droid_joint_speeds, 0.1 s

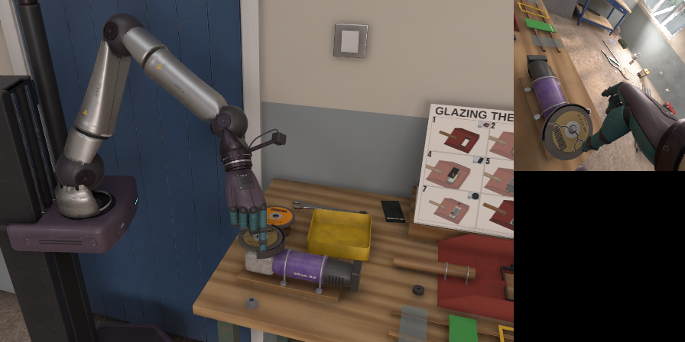R joints -33 27 -59 103 -10 38 58, 510 -199 143, 1 -2 -100, 35 -94 2, 71, tips 15 -12 123, 15 106 124, 6 43 74, -10 40 66, -21 39 60. Torso joints 616. Base. Camera 577 -1032 735, -6 88 -47, 100 6 -2

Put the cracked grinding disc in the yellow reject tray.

[-0.22, 0.61, -0.20, -0.42, 0.24, 0.94, 1.03, 0.26, 0.000, 0.000, 0.000, 0.000, 0.000, 0.000, 0.000, 0.000, 0.000, 0.000, 0.000, 0.000, 0.000, 0.000, 0.000, 0.000, 0.000, 0.000, 0.00]
